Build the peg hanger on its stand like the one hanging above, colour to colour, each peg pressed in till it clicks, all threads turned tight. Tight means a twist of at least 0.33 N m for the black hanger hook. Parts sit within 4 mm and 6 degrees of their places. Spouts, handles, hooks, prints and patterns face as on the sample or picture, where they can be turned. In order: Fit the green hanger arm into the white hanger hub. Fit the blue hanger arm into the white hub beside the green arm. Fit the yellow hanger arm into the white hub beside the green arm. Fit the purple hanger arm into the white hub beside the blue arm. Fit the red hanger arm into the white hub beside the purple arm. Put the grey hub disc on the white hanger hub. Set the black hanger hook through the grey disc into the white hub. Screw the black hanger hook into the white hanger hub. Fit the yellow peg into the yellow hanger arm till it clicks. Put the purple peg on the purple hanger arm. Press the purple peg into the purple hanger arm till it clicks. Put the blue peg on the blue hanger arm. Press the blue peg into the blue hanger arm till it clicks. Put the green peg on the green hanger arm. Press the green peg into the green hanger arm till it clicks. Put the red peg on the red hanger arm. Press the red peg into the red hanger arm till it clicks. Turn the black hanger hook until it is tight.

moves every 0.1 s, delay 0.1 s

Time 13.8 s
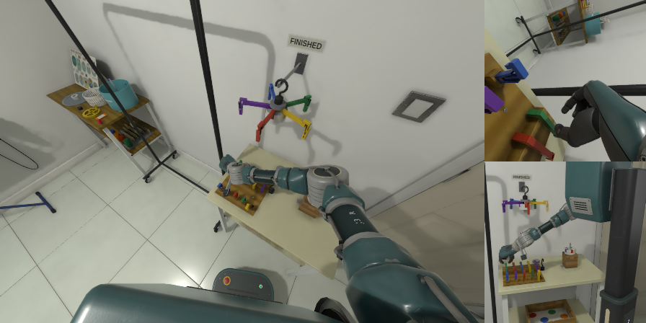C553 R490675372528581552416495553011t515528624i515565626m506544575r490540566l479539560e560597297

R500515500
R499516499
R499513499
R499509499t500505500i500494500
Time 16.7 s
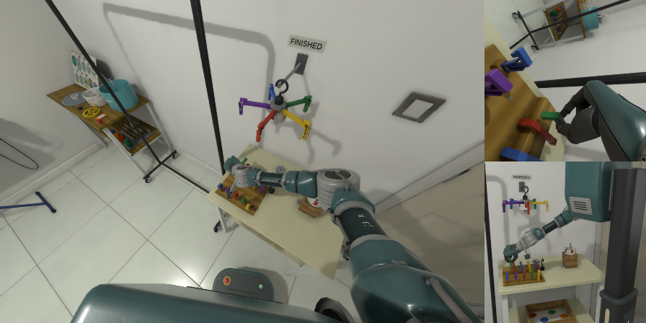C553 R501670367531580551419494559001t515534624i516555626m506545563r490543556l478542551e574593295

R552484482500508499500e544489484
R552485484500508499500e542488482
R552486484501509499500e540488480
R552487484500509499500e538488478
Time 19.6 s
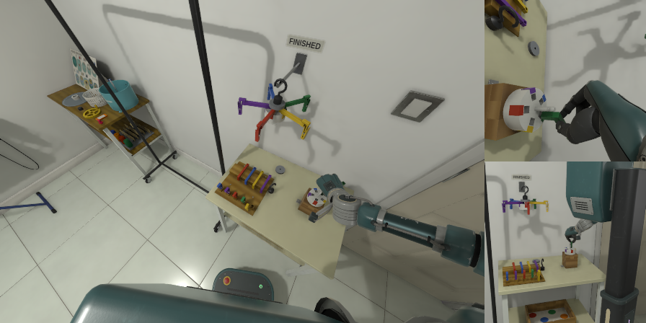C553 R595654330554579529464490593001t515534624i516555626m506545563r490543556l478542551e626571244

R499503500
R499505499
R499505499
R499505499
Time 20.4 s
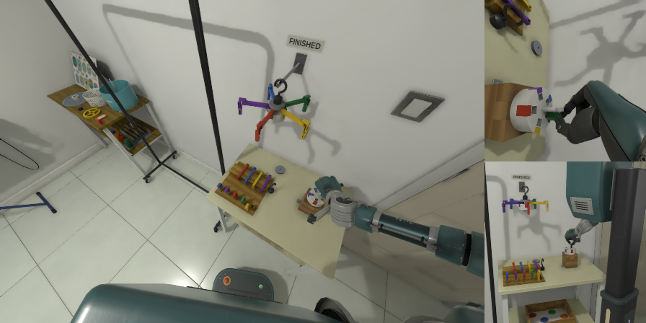C553 R595658330554579529464490593001t515534624i516555626m506545563r490543556l478542551e625573245

R498505499
R498505499
R498504499t501507498i501494498
R499502499t501500500i500499500
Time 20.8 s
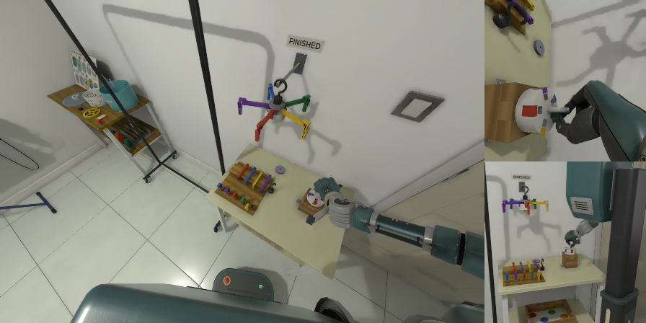C553 R595660330554579529465490593001t515534624i516555626m506545563r490543556l478542551e625574246

Rt500499500i500501500
Rt500498500i500501500
Rt500498500i500502500
Rt500498500i499503500
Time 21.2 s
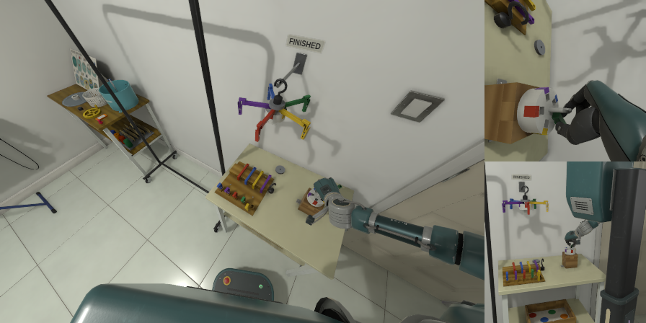C553 R595661330554579529464490593004t515532624i516557626m506545563r490543556l478542551e625574246

Rt500496500i499507499m500499504r500498504l501498502
Rt500498500i499505499l500499503
Rt501500500m500499507r500498507l501498506
Ri500501500m500500505
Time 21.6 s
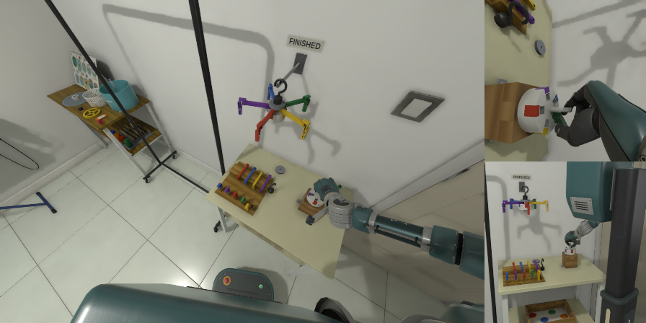C553 R595661330554579529464491593010t515529624i515563625m507544566r490541559l478540554e625574246

Rt500501500m500501504r500500503l500500503
Rm500500502r500500502l500500502
Rm500500502r500500502
Rm500500502
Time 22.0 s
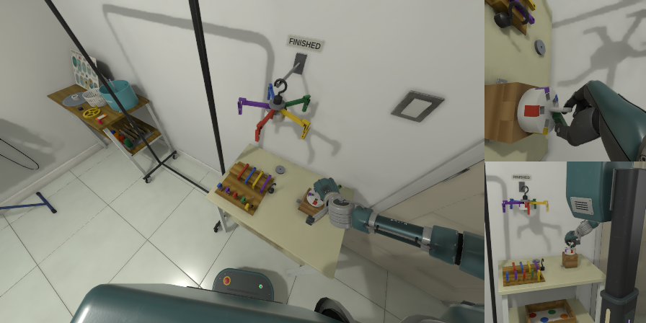C553 R595661330554579529464490593009t515530624i515564625m507544572r490541565l478539559e625574246

Rr500500501l501500501
R499499500t500498500i500502500m500500502
R499493500
R499486500
R497480502500499501500
R492480506499497502500e503488500
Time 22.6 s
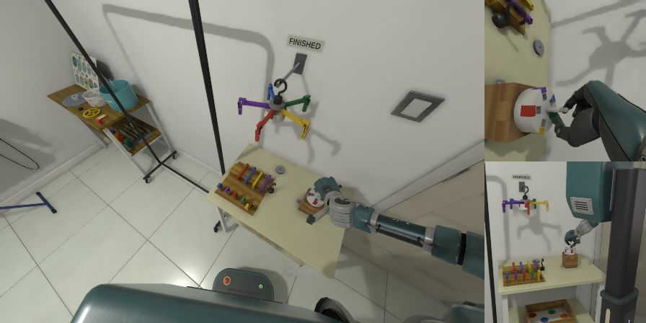C553 R595657330554579529464490593012t515528624i515565625m507544574r490541566l479539559e626572245

R480483515498492503500e500491509
R465487524496487505500e496495519
R454497526495485507500e492502526
R449507522495485507500e488507531
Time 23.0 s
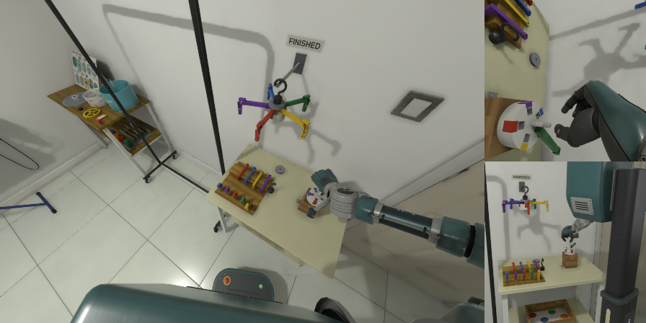C553 R585652338545583532453492588012t515528624i515565625m507544574r490541566l479539559e624570252

R447515517495486506500e485510534
R447515515496487505500e483510534
R447516513496488504500e480512534
R447517512496489504500e477512534
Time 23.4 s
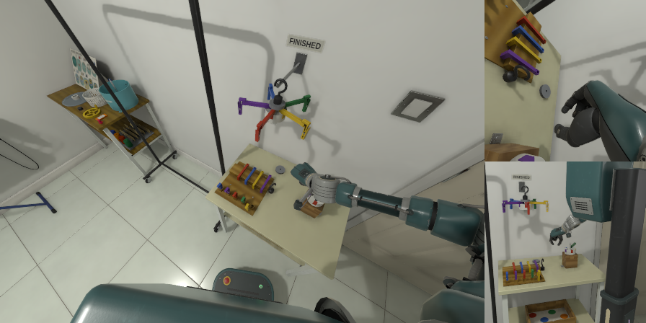C553 R564657345532589533438493578012t515528624i515565625m507544574r490541566l479539559e617575265

R446517513496490504500e474512535
R446516513496490503500e471511535
R446516514496490503500e468512534
R446515514497491503500e465510534
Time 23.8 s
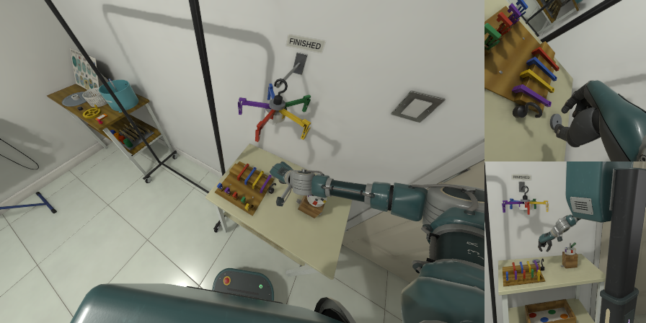C553 R542664350524592532428495569012t515528624i515565625m507544574r490541566l479539559e605580280

R447516515497492503500
R448516515497492502500
R450518516496492502500
R456519514497492502500
